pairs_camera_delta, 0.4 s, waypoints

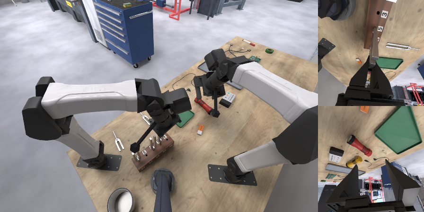R 229 -35 641, -2 17 98, -99 11 -4, 75. L 5 117 528, 24 45 86, -61 -62 49, 9. Camera 1459, 0 -62 -79

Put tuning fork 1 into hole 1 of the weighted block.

R: position x=+0 y=+0 z=+0 | L: position x=+0 y=+6 z=+8 rotation rx=+0.0 ry=-0.1 rz=+0.1 grip=-5
